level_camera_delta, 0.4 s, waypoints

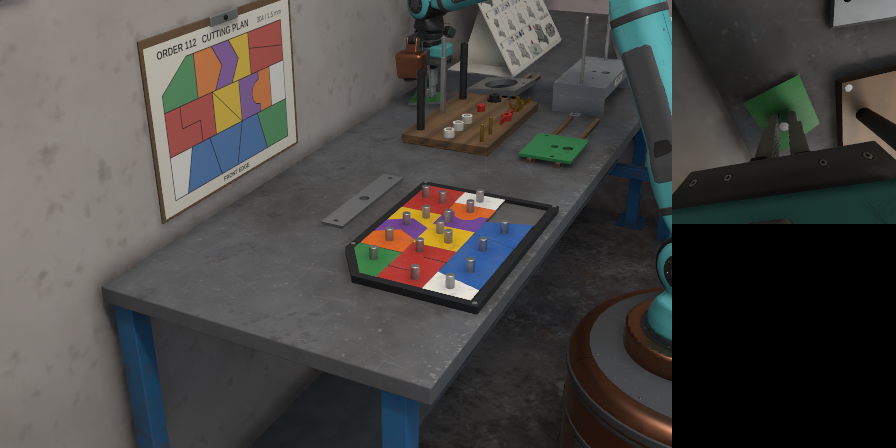R 206 662 2095, 0 100 0, 86 0 -51, 13. Base. Camera 1465, -2 44 90, 100 4 0

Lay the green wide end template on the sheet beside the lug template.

R499457497500500500487 B500500500
